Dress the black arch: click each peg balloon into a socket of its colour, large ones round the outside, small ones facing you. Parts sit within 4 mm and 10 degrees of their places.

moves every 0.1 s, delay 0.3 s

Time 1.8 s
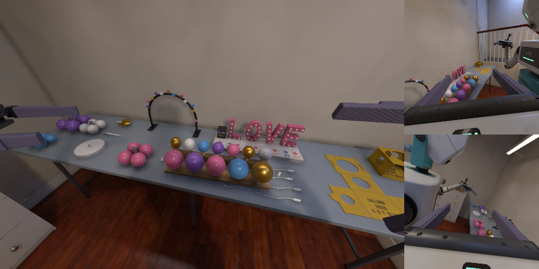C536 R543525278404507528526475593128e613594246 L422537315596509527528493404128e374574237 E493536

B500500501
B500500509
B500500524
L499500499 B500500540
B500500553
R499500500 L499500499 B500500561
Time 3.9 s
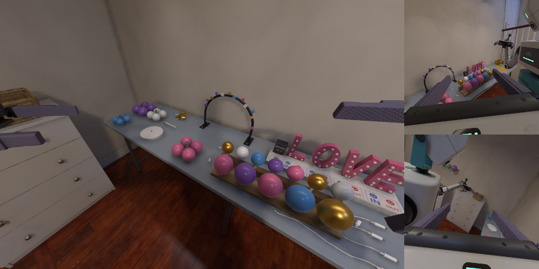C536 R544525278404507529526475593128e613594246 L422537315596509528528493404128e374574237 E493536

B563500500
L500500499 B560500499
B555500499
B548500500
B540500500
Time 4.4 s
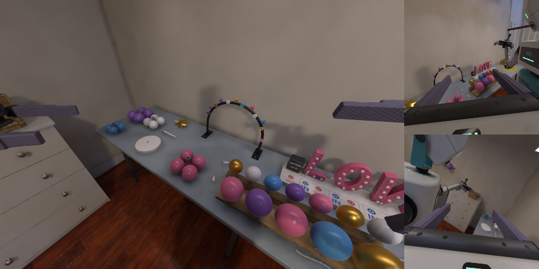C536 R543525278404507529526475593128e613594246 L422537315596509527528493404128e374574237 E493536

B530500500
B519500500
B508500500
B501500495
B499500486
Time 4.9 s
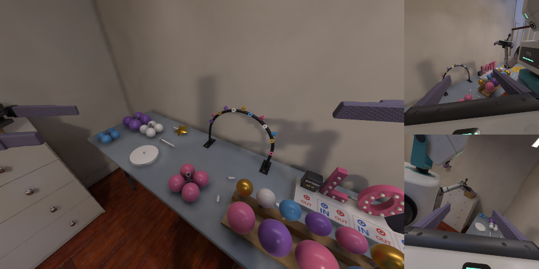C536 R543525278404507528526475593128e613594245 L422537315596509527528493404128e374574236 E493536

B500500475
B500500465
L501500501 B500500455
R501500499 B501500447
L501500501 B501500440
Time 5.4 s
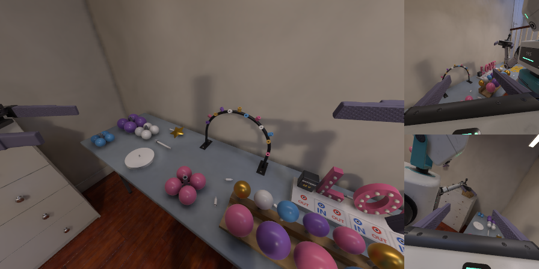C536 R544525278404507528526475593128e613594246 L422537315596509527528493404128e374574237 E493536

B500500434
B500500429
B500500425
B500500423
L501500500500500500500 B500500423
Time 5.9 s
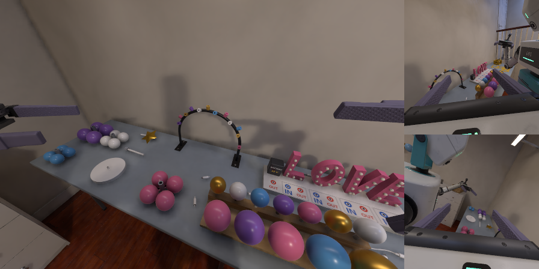C536 R544525278404507529526475593128e613594246 L423537315596509527528493404128e374574237 E493536

B500500424
B500500427
L499500500 B500500431
B500500436
B500500443
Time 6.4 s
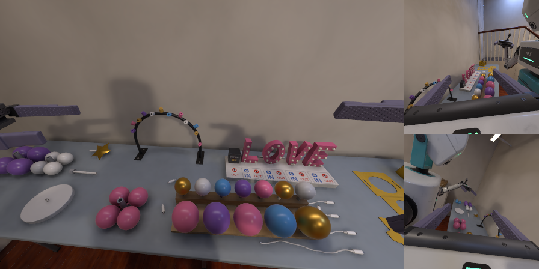C536 R544525278404507529526475593128e613594246 L423537315596509527528493404128e374574237 E493536

B500500451
B500500460
L499500499 B500500470
R499500500 B500500480
B500500491
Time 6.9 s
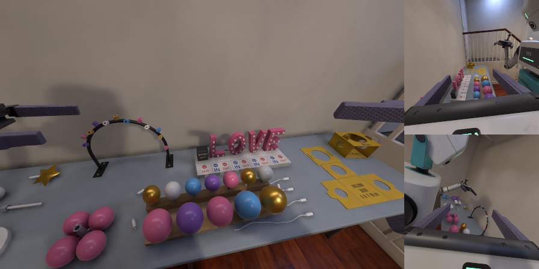C536 R544525278404507529526475593128e614594244 L423537315596509527528493404128e374574240 E493536

L499500500
hold
hold
hold
hold
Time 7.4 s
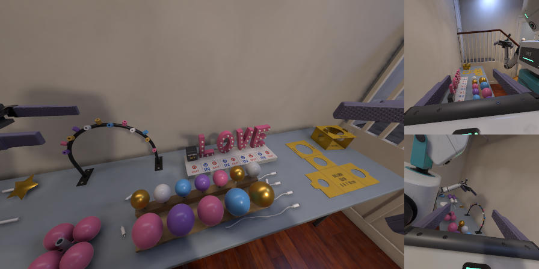C536 R544525278404507529526475593128e613594246 L422537315596509527528493404128e374574237 E493536

E511506
E534519
E556532
E562535
E547527
hold
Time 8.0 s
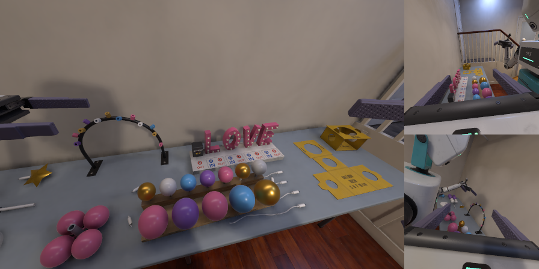C538 R547524275407507536533475591128e614593237 L429536321598509520520493402128e375573247 E498539

hold
hold
hold
hold
hold
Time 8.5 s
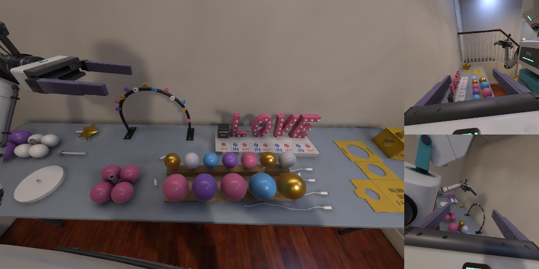C545 R555521266416507554551475583128e614591216 L449534334600509500501493400128e381570273 E509545

L506505500500500500460
L514511499500500501460
L524519499500500502460
L533526499500500503460
L538530499499500506474
L539533499499500508500
L539533499499500510500
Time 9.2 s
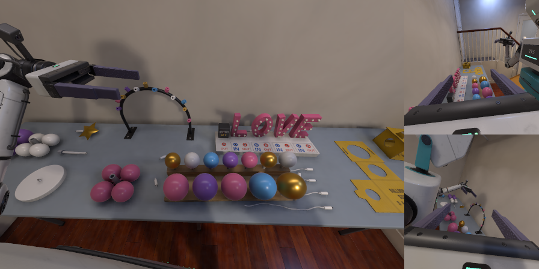C545 R556521265416507554551475583128e614591216 L455539334599511500500493400105e383573272 E509545

L539533499499500510500
L539533499499499510500
L539533499499499510500
L539533499500500511500
L539533499500500511500
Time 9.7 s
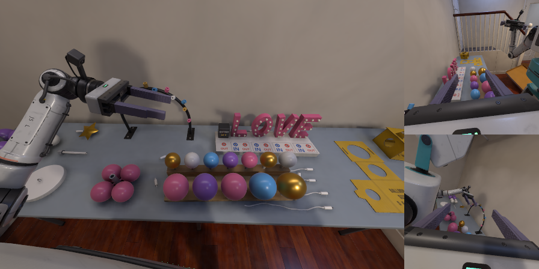C545 R555521265416507554551475583128e614591216 L477557334597526499501491400079e387577275 E509545

L538533498499500510500
L538533499499499510500
L538534499499499510500
L538533499499500510500e530506516
L538533499499500510500
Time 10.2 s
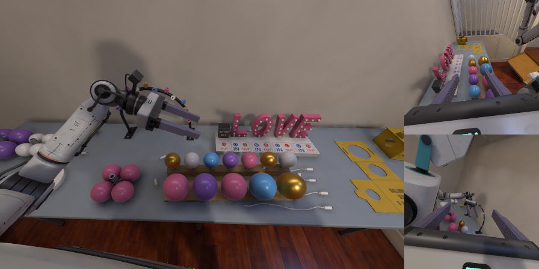C545 R555521265416507554551475583128e614591216 L499575333590545498503490400079e396579282 E509545

L538532499499499509500
L537531499500499507500
L534528499500500505500
L525522499
L516513499
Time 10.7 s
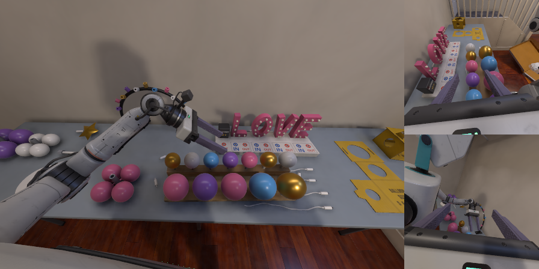C545 R555521265416507554551475583128e614591216 L519592332580559497505489401079e412582291 E509545

L508506499
L502502500
hold
hold
hold
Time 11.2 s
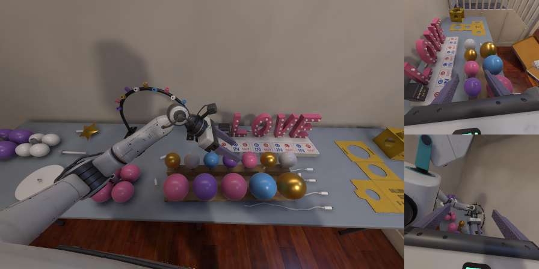C545 R556521265416507554551475583128e614591216 L533604331577564497505489401079e422584293 E509545

L506505500
L514512500
L524520499
L531526499
L531526499
L527523499
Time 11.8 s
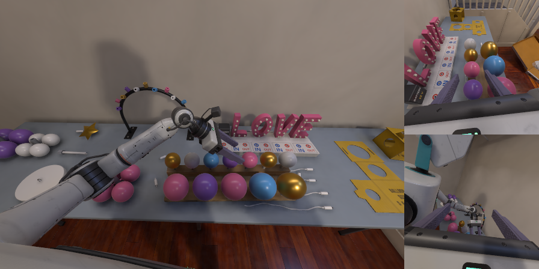C545 R556521265416507554551475583128e614591216 L538608331577564497506489401079e425585293 E509545

L520517499
L514512500
L507506500
L502502500
hold
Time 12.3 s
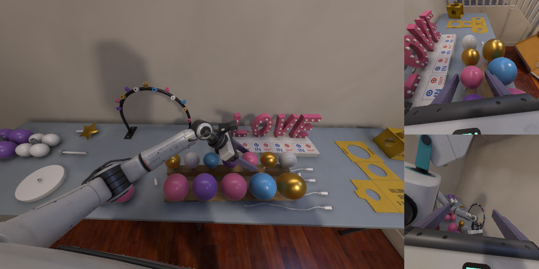C545 R555521265416507554551475583128e614591216 L552620331577564497505489401079e437588292 E509545

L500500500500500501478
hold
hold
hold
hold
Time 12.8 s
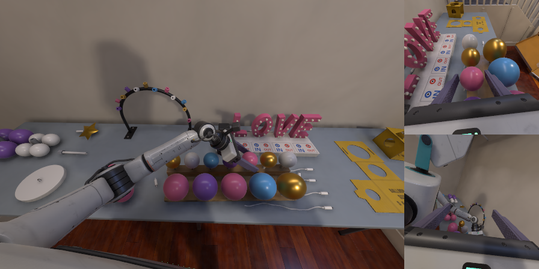C545 R556521265416507554551475583128e614591216 L553621331576564497506489401077e439588292 E509545

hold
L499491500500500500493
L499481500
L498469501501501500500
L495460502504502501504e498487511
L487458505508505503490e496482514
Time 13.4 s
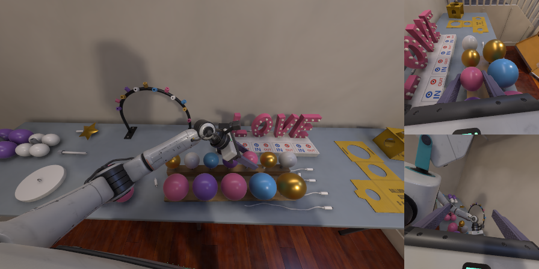C545 R556521265416507554551475583128e614591216 L553618331576565497506489401061e439588292 E509545

L480460508511508505490
L475467509513510506490
L472475510514511506500
L469482512514511506500
L466487513513511506500
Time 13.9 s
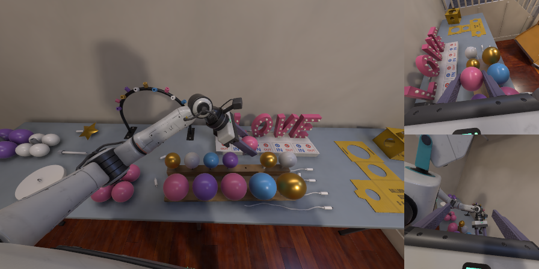C545 R556521265416507554551475583128e614591216 L546597334573569500497504400061e436579299 E509545

L465493515514510507504
L465497515514510507500
L464501515514510507500
L464503516514511506500
L465506517514511506500
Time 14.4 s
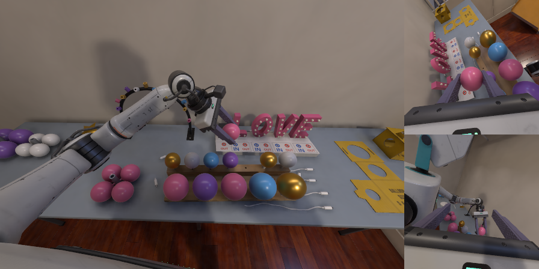C545 R556521265416507554551475583128e614591216 L528590341564576506475529408061e426569303 E509545

L466508517514510506500
L467511517514510507500e481501492
L467513518514510507500
L468514520514510506500
L470516520514510506500
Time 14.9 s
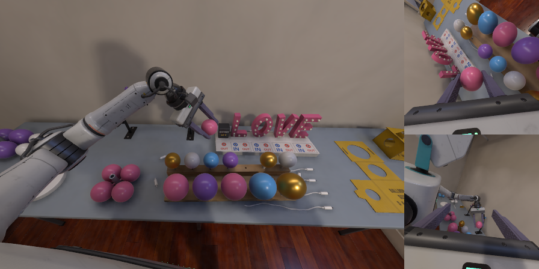C545 R556521265416507554551475583128e614591216 L508592350557581516453548426061e413566301 E509545

L470519523514510507500
L471521527514510506500
L475523531511508505500
L480524533507505503500
L489518527504502502500
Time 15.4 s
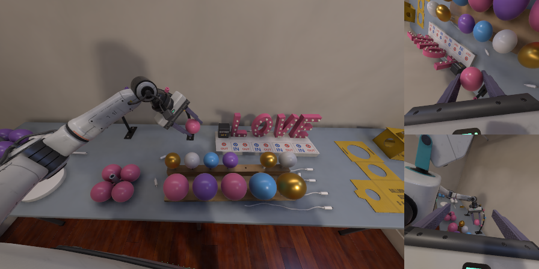C545 R556521265416507554551475583128e614591216 L491601362551582527434558452061e403566296 E509545

L497511518
L500504510
L501500503500500500500
hold
hold
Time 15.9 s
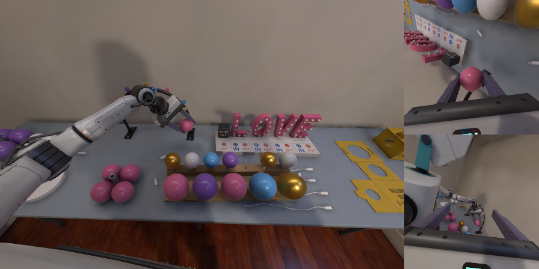C545 R556521265416507554551475583128e614591216 L484611375550581531429559462062e404568296 E509545

L500500500
L500502502500500500490
L500504504
L500504506
L500504508
L500505510
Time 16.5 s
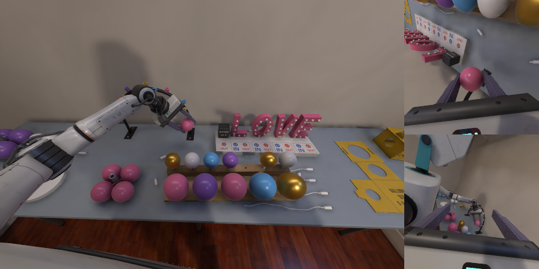C545 R556521265416507554551475583128e614591216 L484611376550581531429559462063e405568296 E509545

L499507512
L498506510
L496504508
L496505510
L496506511
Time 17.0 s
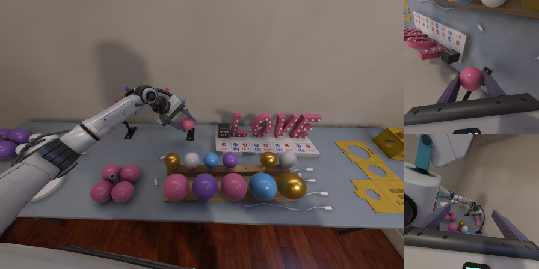C545 R556521265416507554551475582128e614591216 L484614380551581530429559462063e408568298 E509545

L496507512
L495507512
hold
hold
L496505510
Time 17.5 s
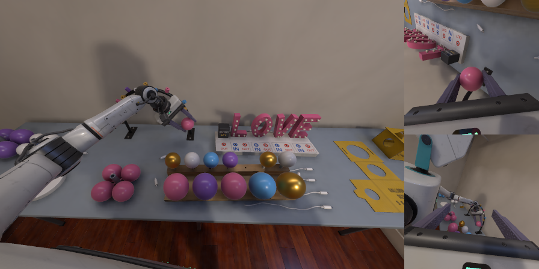C545 R556521266416507554551475582128e613591217 L484614382551581530429559462063e409568300 E509545

L497504507
L498503505
L499502504501498501516
hold
hold
hold
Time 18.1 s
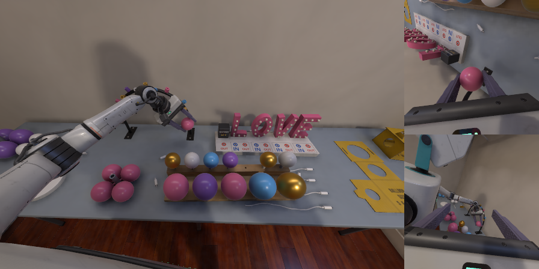C545 R556521265416507554551475582128e614591216 L484614381551581530429559462063e409568299 E509545

hold
hold
L499498499
L495493497
L491485494
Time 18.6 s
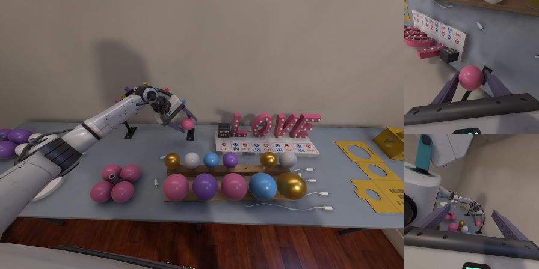C545 R556521265416507554551475583128e614591215 L484614381550581531429559461079e409568298 E509545

L486476491
L481471487499500499500
L479474479495496497500
L481480473491492494500
L484486473489490493500
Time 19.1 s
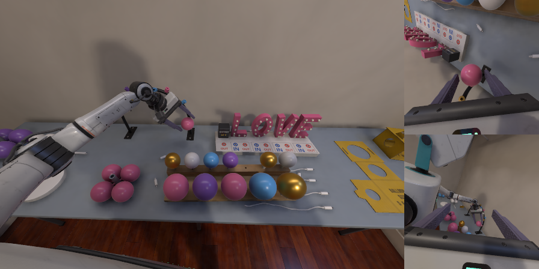C545 R556521265416507554551475583128e614591216 L480608379550581532429559462079e404566297 E509545

L487490476488489492500
L488494477487489491500
L488495478487489491500
L489496477487489492500
L489497477488489492500
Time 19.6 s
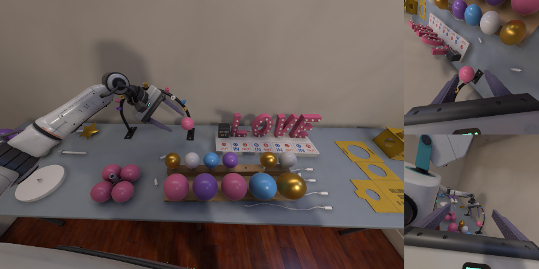C545 R556521265416507554551475583128e614591216 L470597366554580527442558443079e391563289 E509545

L489498478488489492500
L489499478487489492500
L489500477487489491500
L489501477488489491500
L489503477488489492500
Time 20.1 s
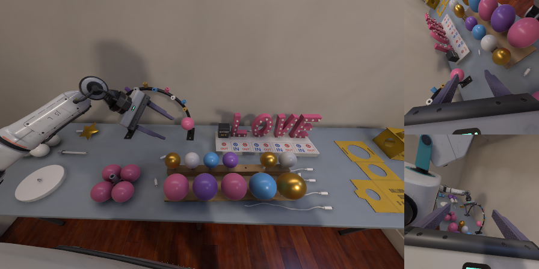C545 R556521265416507554551475583128e614591216 L464595355560577522464550421079e381561279 E509545

L490504478487489492500
L490505478487489492500
L490507477488489492500
L490511475489490492500
L491515475490491493500
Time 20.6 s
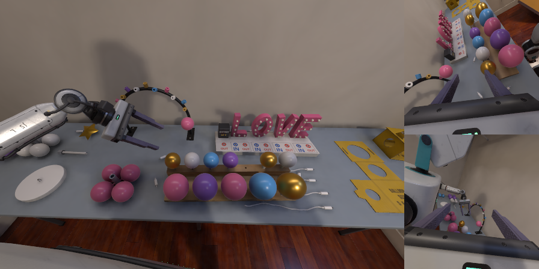C545 R556521265416507554551475583128e614591216 L458596341569570518493531405079e371556266 E509545

L496515481493494496500
L501513489497498498500
L502508495
hold
hold
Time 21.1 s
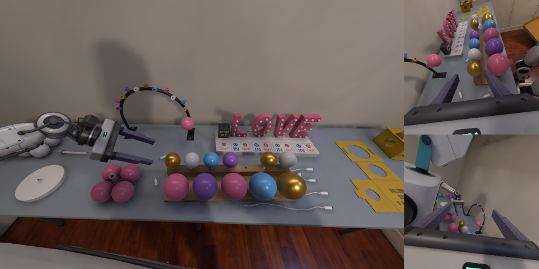C545 R556521265416507554551475583128e614591216 L453602328574565518514511402079e364544254 E509545

hold
L506505502
L514512503
L523520504
L530525506
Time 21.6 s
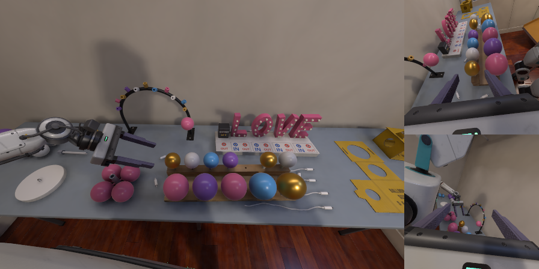C545 R556521265416507554551475583128e614591216 L454605327575564517514511402079e364543253 E509545

L531526507
L526522506
L519516504
L513512503
L507506502
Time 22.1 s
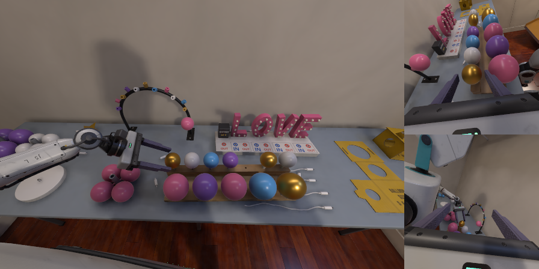C545 R556521265416507554551475583128e614591216 L468617330575564517513510401079e370560260 E509545

hold
L500500500
L500500500500499500479
hold
hold
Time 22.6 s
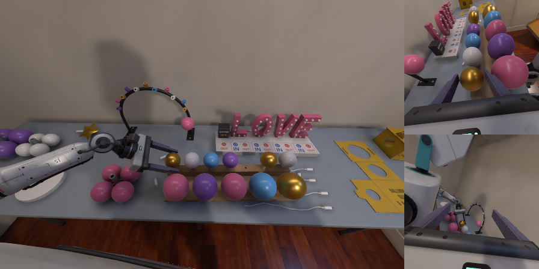C545 R556521265416507554551475583128e614591216 L473621331575564517514511402079e374566263 E509545

hold
hold
hold
hold
L500500500500500500494
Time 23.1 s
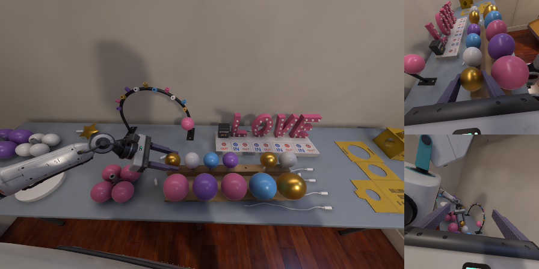C545 R556521265416507554551475583128e614591216 L473621331575564518514511402061e374566263 E509545

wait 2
L500493500
L500484501500501500500
L500475503503503502500
L501470506506505503500
L502473508509508504500
L502480509512510505500
L502484509513510506500
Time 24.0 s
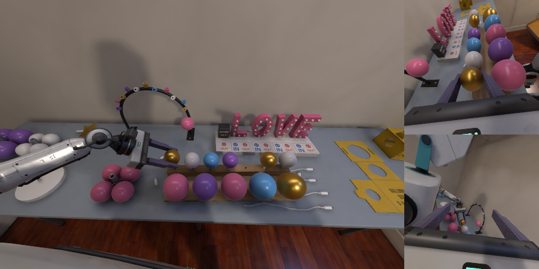C545 R556521265416507554551475583128e614591216 L473614332574565518512513402061e373564264 E509545

L502485509513510506500
L502486510513510506500
L502487510513511506500
L502487510513511506500
L502487511512510506500
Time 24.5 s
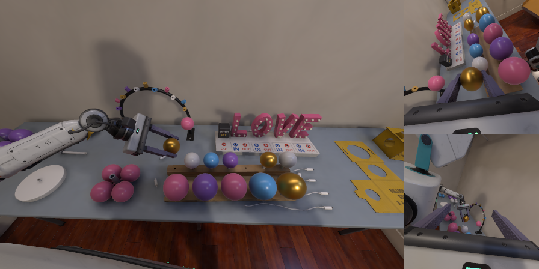C545 R556521265416507554551475583128e614591216 L474603336571568519493534406061e375562269 E509545

L503488512513510507500
L503488512513510507500
L502488512513510506500
L502489513513510506500
L503490514513510506500
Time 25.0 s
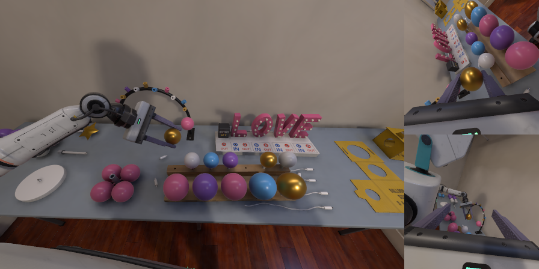C545 R556521265416507554551475583128e614591216 L475596342566571523469554421061e378562275 E509545

L504490514513511506500
L503491514513511506500
L503492515512510506500
L503494517513510506500
L504495518513510506500
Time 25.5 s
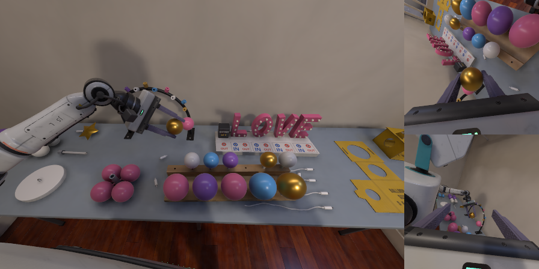C545 R556521265416507554551475583128e614591216 L477589350563573528448566445061e383562281 E509545

L504498523512509506500
L504501527511508505500
L503504525507505503500
L502506518503502501500
L500504509
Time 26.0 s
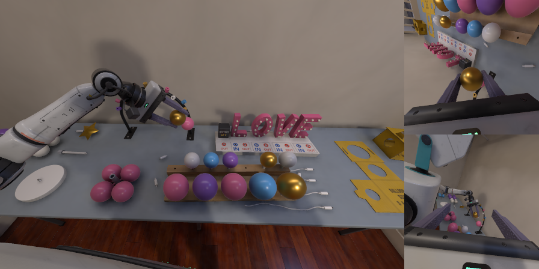C545 R556521265416507554551475583128e614591216 L479586360560573533432568474061e388562287 E509545

hold
hold
L500500500
L500501502
L501505509
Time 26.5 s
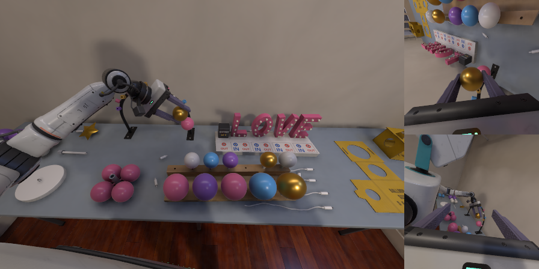C545 R556521265416507554551475583128e614591216 L480588368560572535429568482062e392562290 E509545

L501509516
L501508516
L500506512
L500503507
L500502505
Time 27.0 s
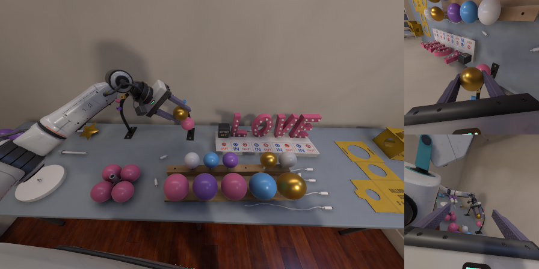C545 R556521265416507554551475583128e614591216 L480591372560572534429568482063e395563292 E509545

L500503506
L500504508
L500505510
L500506512
L498506510
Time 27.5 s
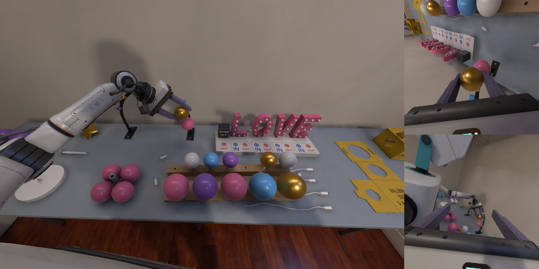C545 R556521265416507554551475583128e614591216 L480593376560572535429568482063e397564294 E509545

L498504506
L497504506
L496506508
L496507510
L497507511
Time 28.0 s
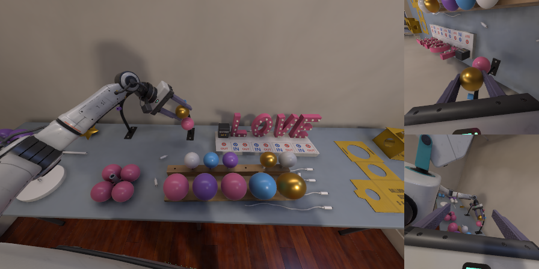C545 R556521265416507554551475582128e614591216 L480595381561572534429568482063e400564296 E509545

hold
L496507511
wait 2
L497505508
L498504505
L498502504
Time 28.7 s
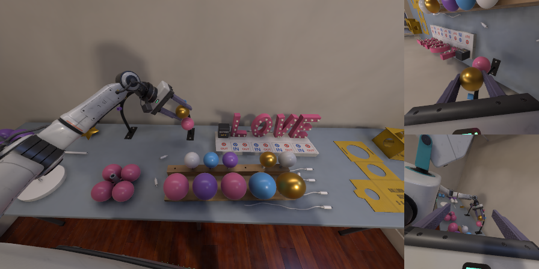C545 R556521266416507554551475582128e613591217 L480595382561572533429569482063e401564297 E509545

L499502502500499501515
hold
hold
hold
hold
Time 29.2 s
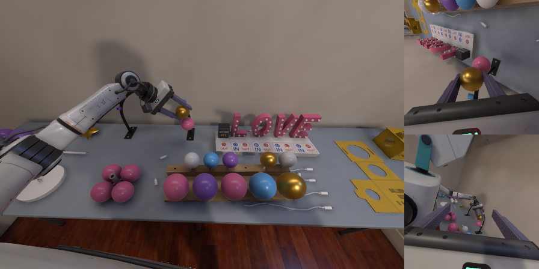C545 R556521265416507554551475583128e614591216 L480595381561572534429568482063e401564296 E509545

L500499500
L499498499
L495494497
L489487494
L483479490
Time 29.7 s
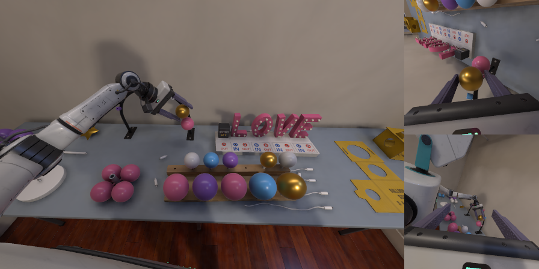C545 R556521265416507554551475583128e614591216 L480595381560572534429568481078e401564296 E509545

L479475485499499500500
L481478478495497498500
L484484472490494496500
L489491473486492496500
L492496476485491495500
